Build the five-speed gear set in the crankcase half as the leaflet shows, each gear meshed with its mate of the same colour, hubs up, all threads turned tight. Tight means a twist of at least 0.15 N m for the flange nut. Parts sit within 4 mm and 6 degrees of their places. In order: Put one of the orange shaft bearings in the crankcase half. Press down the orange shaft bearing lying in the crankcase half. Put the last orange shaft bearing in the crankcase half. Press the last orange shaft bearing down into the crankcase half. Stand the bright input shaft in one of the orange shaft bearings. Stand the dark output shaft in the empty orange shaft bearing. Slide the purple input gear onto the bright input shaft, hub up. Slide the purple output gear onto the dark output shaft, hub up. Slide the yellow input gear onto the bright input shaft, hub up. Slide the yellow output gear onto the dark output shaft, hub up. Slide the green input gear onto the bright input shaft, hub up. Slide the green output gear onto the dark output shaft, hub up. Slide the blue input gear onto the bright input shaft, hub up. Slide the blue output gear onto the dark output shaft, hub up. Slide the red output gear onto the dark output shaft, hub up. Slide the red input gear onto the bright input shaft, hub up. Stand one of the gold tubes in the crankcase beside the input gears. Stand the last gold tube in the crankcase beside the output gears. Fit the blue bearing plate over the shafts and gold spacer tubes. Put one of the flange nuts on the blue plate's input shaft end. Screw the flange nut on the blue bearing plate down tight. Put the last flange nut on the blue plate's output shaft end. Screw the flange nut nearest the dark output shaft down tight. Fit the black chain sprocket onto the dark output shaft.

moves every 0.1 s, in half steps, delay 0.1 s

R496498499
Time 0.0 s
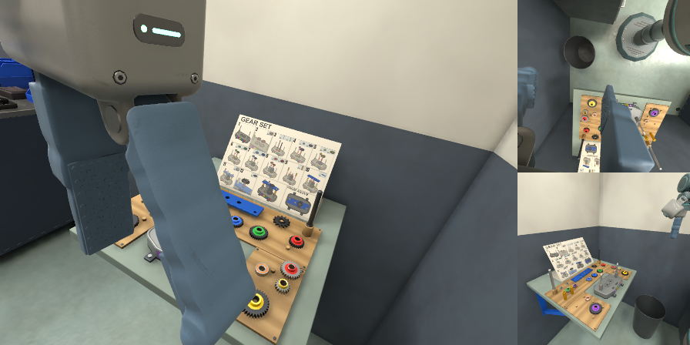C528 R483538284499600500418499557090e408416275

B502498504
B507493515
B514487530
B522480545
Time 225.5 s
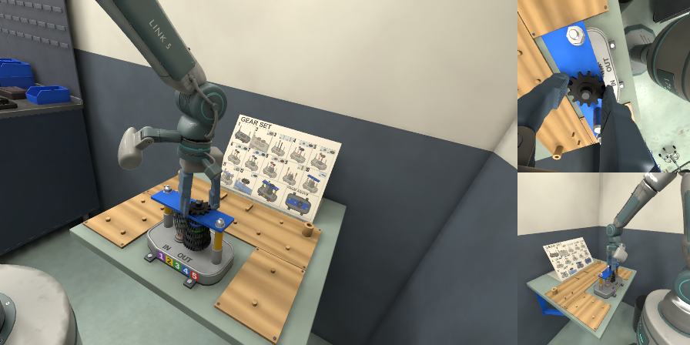C528 R474595366492600495413491451055e432466318

hold
R498498499500498500510
hold
R498498499500500500500
hold
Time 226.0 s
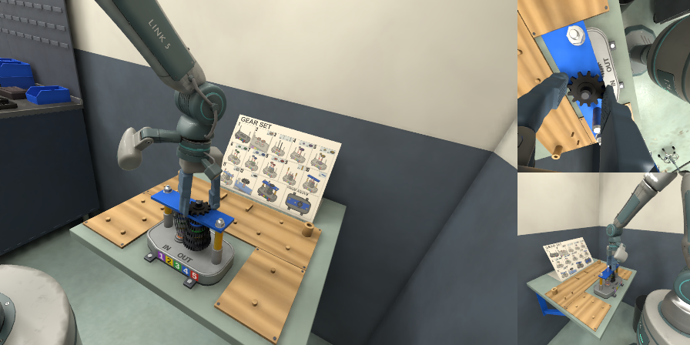C528 R474595366492600495414491451063e432466318

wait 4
R495496496
R491490495500500500525
R491462495
R495432496
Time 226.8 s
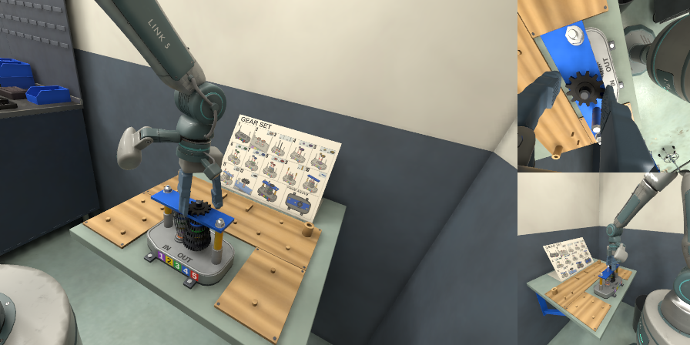C528 R474594366492600495413491451065e432466317

R500404497
R498396499
R498410499
R498436499
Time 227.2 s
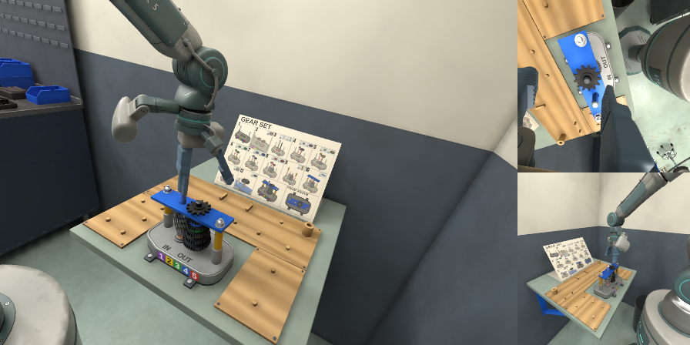C528 R474578366492600495413491451090e424463309

R498468499
R498488499
hold
hold
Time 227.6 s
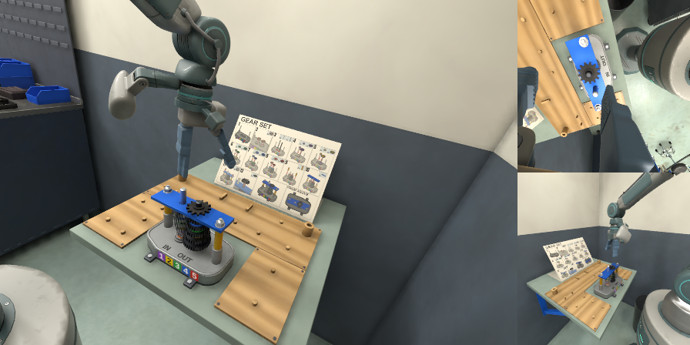C528 R474569366492600495413491451090e422462306

hold
R497498497
hold
hold
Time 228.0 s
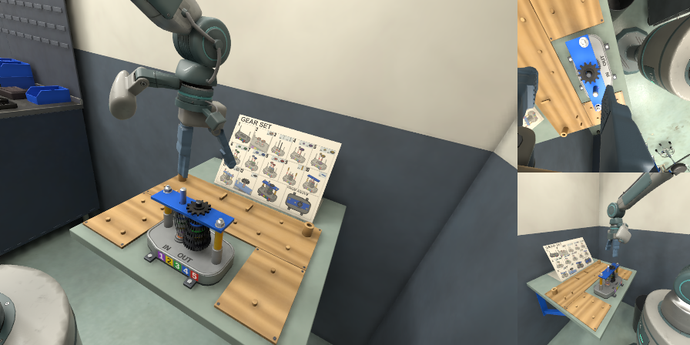C528 R474570366492600495413491451090e422462306

hold
hold
hold
hold
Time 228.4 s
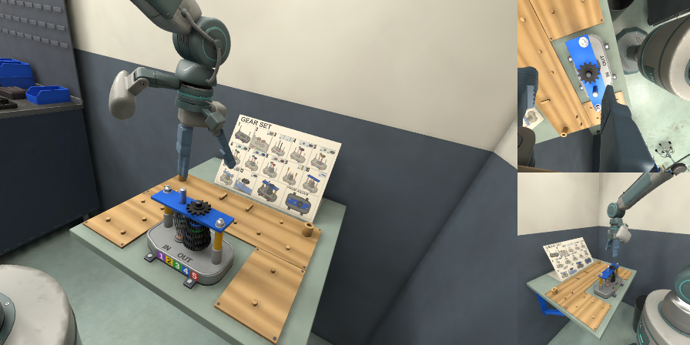C528 R474570366492600495413491451090e422462306

done
